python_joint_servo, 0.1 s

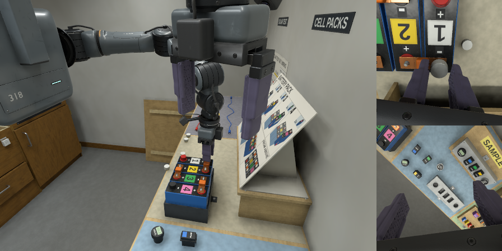R joints 133 12 -139 62 -78 56 -110, 604 -217 453, 2 6 -100, 85 -53 -1, 94. L joints 93 21 -109 76 -73 7 137, 561 142 133, 0 0 -100, 16 99 0, 31. Torso joints 774. Base. Camera 621 -468 563, -19 87 -45, 98 20 -2
right.servo_j([2.330, 0.215, -2.420, 1.079, -1.355, 0.970, -1.924])
right.gripper.move(0.094)
left.servo_j([1.626, 0.360, -1.910, 1.332, -1.270, 0.122, 2.392])
left.gripper.move(0.031)
torso.move(0.774)
base.move(0.000, 0.000, 0.000)

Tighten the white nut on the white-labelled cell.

right.servo_j([2.330, 0.215, -2.420, 1.078, -1.356, 0.971, -1.925])
left.servo_j([1.597, 0.368, -1.859, 1.320, -1.305, 0.094, 2.698])
left.gripper.move(0.017)
